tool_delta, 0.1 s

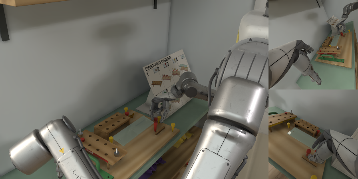R 122 678 1080, -15 95 -27, -88 0 48, 15, tips 15 29 134, 16 73 136, 7 47 80, -11 44 71. L -205 540 644, 6 93 35, 12 34 -93, 104, tips 9 10 133, 25 -112 135, 7 -113 135, -11 -113 131. Camera 759, 1 44 90, 100 -2 0

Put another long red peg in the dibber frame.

R506501510500500500499t500500500i500500500m500500500r500500500 L500500500500500500500
